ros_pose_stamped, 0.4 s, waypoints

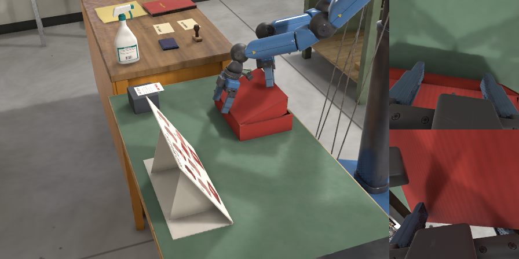R 423 -16 119, 13 60 -79, -41 -69 -60, 94. L 630 -33 73, 37 -2 -93, -1 -100 2, 94. Base. Camera 1163 1594 1094, -21 -81 -55, -96 29 -6
right_pose: {position: {x: 0.4234, y: -0.0161, z: 0.1187}, orientation: {x: -0.919, y: 0.221, z: 0.006, w: 0.327}}
right_gripper: {position: 0.0940}
left_pose: {position: {x: 0.6302, y: -0.0332, z: 0.0732}, orientation: {x: 0.982, y: -0.001, z: 0.188, w: 0.011}}
left_gripper: {position: 0.0940}
base: {forward: 0.0000, left: 0.0000, turn_left: 0.000}

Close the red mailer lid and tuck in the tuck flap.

right_pose: {position: {x: 0.4242, y: -0.0063, z: 0.1090}, orientation: {x: -0.945, y: 0.261, z: -0.032, w: 0.194}}
right_gripper: {position: 0.0935}
left_pose: {position: {x: 0.6269, y: -0.0325, z: 0.0693}, orientation: {x: 0.983, y: -0.001, z: 0.182, w: 0.010}}
base: {forward: -0.0001, left: 0.0000, turn_left: 0.000}
